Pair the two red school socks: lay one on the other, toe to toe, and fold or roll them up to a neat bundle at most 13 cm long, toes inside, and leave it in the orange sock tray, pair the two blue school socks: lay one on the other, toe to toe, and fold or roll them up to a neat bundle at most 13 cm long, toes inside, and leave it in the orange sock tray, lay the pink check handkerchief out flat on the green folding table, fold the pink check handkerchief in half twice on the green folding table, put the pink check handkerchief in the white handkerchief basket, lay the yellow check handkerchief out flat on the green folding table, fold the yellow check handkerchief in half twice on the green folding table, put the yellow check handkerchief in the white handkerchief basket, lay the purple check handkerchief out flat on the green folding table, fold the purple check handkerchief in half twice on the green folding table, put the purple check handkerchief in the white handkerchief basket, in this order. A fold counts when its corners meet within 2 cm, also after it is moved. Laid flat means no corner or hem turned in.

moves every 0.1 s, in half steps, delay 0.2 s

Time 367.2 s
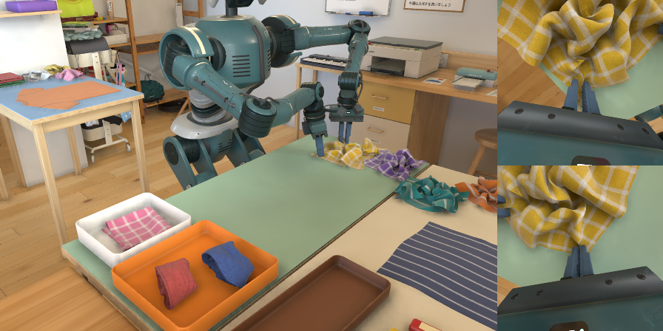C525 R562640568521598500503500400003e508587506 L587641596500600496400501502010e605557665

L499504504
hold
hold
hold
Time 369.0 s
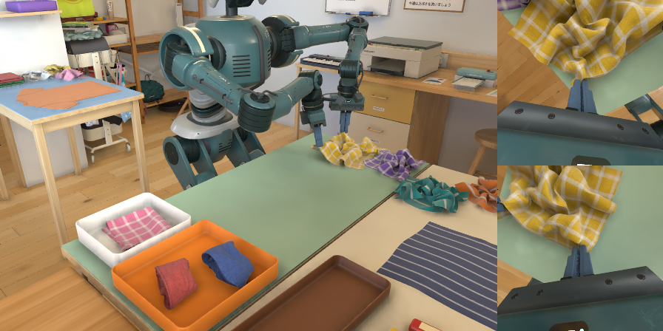C525 R559629566520598500503500400003e507582503 L586630595500600496400500502002e604554667

R486456482503500505500 L491456485497492503500
R487454478503500505500 L488454481497492503500
R486454476503500505500 L489454479495494503500e501476488
R486454474503500505500 L487454476495494505500
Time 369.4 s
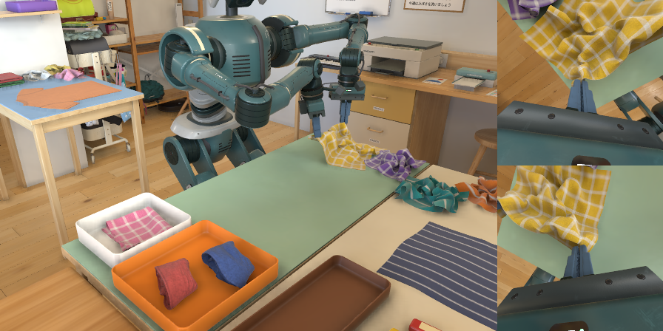C525 R556620562518598503503502400003e505578499 L584620592498600493400498497002e603552668

R486454474503500505500 L487456476497492505500
R485456471503500505500 L488456474497492503500
R483456471503500505500 L486456474495494503500
R483456471503498503500 L486458474495496503500
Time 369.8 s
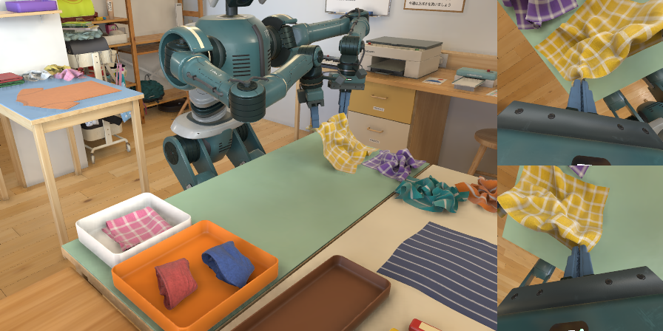C525 R554611557515599505503504400003e502573495 L581611588496599490400495493002e604547665

R484458467501500502500 L486458472497496503500
R484458465501500502500 L486458466
R485458461e469462476 L487458462
R484458459e463450474 L487460462e501466457
